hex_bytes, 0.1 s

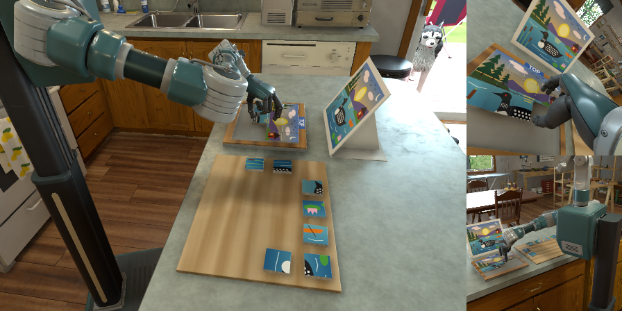R 87 485 894, 9 100 -4, 95 -10 -30, 58, tips 15 10 124, 24 83 126, 6 83 125, -10 40 66, -21 39 59. Base. Camera 1472, -1 58 81, 100 2 0

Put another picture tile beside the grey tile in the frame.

6F78FF81A85A7DD996659800800800800800800800800800800800800800800800800800800
